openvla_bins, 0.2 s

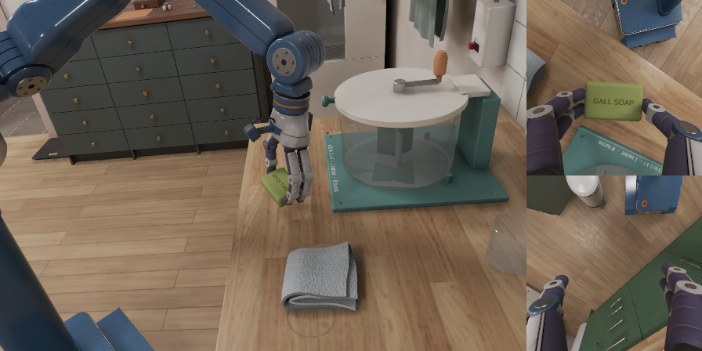R -615 294 290, 13 82 55, 73 -46 51, 126, tips 0 -75 146, 12 74 147, -12 74 147. L 36 11 810, -7 83 55, -43 -52 74, 75, tips 0 45 146, 12 -46 147, -12 -47 146. Camera 527, -13 -82 -55

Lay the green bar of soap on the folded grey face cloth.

128 128 128 128 128 128 255 128 128 128 128 128 128 128 128 128 132 138 110 119 105 114 120 128 128 128 128 128 128 128 128 128
